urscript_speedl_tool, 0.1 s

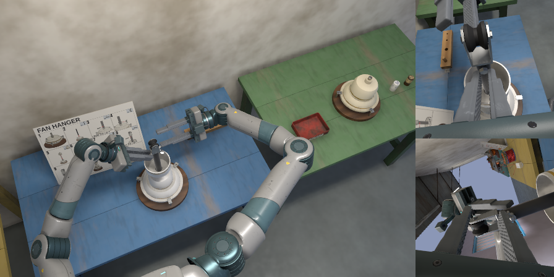R -152 1272 701, -91 0 -41, 21 87 -45, 45. L -203 1314 648, 65 70 29, 41 0 -91, 12. Base. Camera 1655, 1 88 48, 100 -2 0

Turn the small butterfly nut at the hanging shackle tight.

speedl(in_tool([-0.018, 0.150, 0.013, 0.01, -0.09, -0.90]), a=5) # right
rq_move(165) # right
speedl(in_tool([0.000, 0.000, 0.000, 0.00, 0.00, 0.00]), a=5) # left
rq_move(255) # left
set_base([0.000, 0.000, 0.00])
